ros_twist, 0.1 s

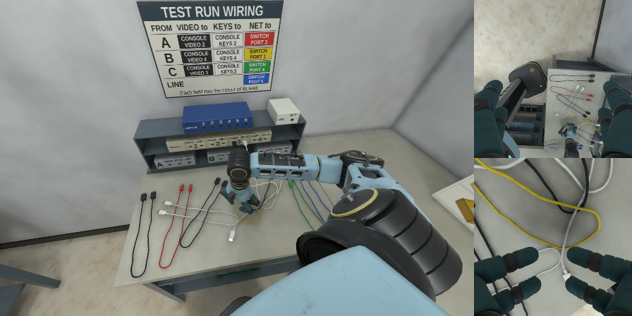R 371 -264 73, 0 -3 -100, -97 -24 0, 26, tips 19 -21 109, 19 21 109, -19 21 109, -19 -21 110. L 500 277 574, 0 0 -100, 91 -43 0, 112, tips 19 66 131, 19 -66 131, -19 -66 131, -19 66 131. Base. Head -38 45. Camera 118 -51 647, 56 -44 -71, -62 -79 0

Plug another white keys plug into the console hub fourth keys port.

right_twist: {linear: {x: -0.066, y: 0.104, z: -0.090}, angular: {x: -0.02, y: -0.01, z: 0.84}}
right_gripper: {position: 0.026}
right_thumb: {thumb_x: 0.000, thumb_y: 0.000, thumb_z: 0.000}
right_index: {index_x: 0.000, index_y: 0.000, index_z: 0.000}
right_middle: {middle_x: 0.000, middle_y: 0.000, middle_z: 0.000}
right_ring: {ring_x: 0.000, ring_y: 0.000, ring_z: 0.000}
left_twist: {linear: {x: 0.000, y: 0.000, z: 0.000}, angular: {x: 0.00, y: 0.00, z: 0.00}}
left_gripper: {position: 0.112}
left_thumb: {thumb_x: 0.000, thumb_y: 0.000, thumb_z: 0.000}
left_index: {index_x: 0.000, index_y: 0.000, index_z: 0.000}
left_middle: {middle_x: 0.000, middle_y: 0.000, middle_z: 0.000}
left_ring: {ring_x: 0.000, ring_y: 0.000, ring_z: 0.000}
cmd_vel: {linear: {x: 0.000, y: 0.000}, angular: {z: 0.00}}
head: {pan: 0.00, tilt: 0.00}
